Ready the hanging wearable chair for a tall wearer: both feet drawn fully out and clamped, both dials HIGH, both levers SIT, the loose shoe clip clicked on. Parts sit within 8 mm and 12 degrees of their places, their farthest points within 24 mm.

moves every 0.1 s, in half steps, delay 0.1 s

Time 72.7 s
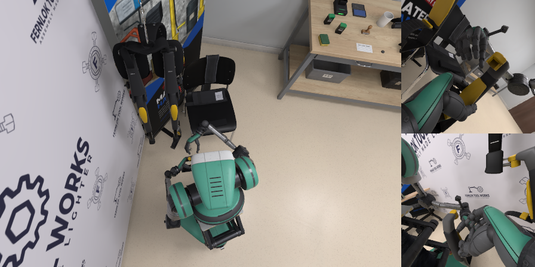C569 R516924374511554417402490481042t515518624i521575625m504576625r487576621l472578610e597909367 L520945358599510496496499400030t517475624i521430625m505430625r487431622l472433609e484920256

R499490498498500499500e485468481 L501490498e505468505
R501502498e491490488 L501500498498500501500t502462484i499522493r500506498e503488503
R500506500 Le500502500
hold
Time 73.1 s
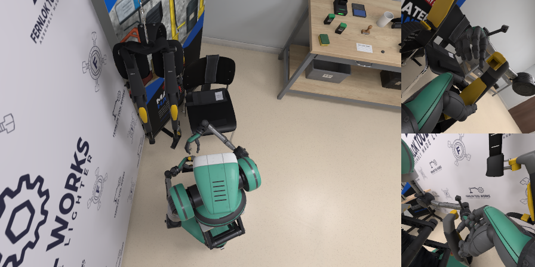C569 R516923374511553416402490481042t515518624i521575625m504576625r487576621l472578610e595905364 L520944358599510496496498400030t517475624i521430625m505430625r487432622l472433609e485916257

hold
hold
R502482499504506499500t500495500i500506500m500505500r500506500l500505500 L490496501502496499500
R504464499506514498500t500489500i500511500m500511500r500511500l500511499 L476494502502490499500t501462484
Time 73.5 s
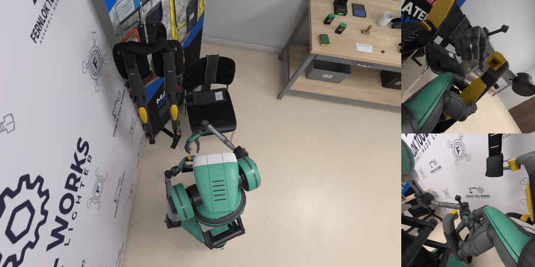C569 R516922374510554416402491482045t515517624i521577625m504577625r487577622l472580610e595905365 L520944358599510496497498400030t517475624i521430625m505430625r487432622l472433609e485916257

R505434497512526497500t500488500i500511500m500511500r500512500l501509500 L453488504504482499500
R509408494515536496500i500507500 L437486504506474498500
R511382493519544495500 L420484504508468498500
R508374490519550493500l499502500 L413484506508464498500
